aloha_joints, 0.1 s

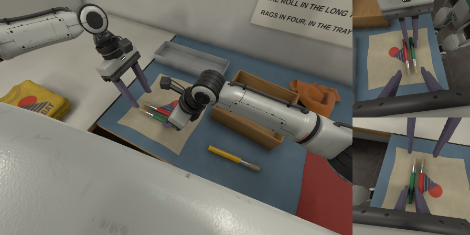R joints 64 5 -85 90 64 -67 0, 393 160 18, 5 43 -90, 99 -10 0, 22. L joints 63 68 -69 104 97 -79 -63, 421 277 71, -4 -34 -94, -99 11 0, 67. Torso joints 376. Base. Head 22 58. Camera 134 26 510, 49 20 -85, 37 -93 0
[1.101, 1.178, -1.202, 1.822, 1.693, -1.383, -1.096, 0.52, 1.122, 0.080, -1.484, 1.574, 1.122, -1.172, -0.004, 0.17, 0.376, 0.000, 0.000, 0.000, 0.384, 1.013]

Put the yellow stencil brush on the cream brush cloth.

[1.101, 1.178, -1.202, 1.823, 1.693, -1.383, -1.095, 0.52, 1.138, 0.084, -1.472, 1.592, 1.134, -1.191, 0.005, 0.25, 0.376, 0.000, 0.000, 0.000, 0.385, 1.013]
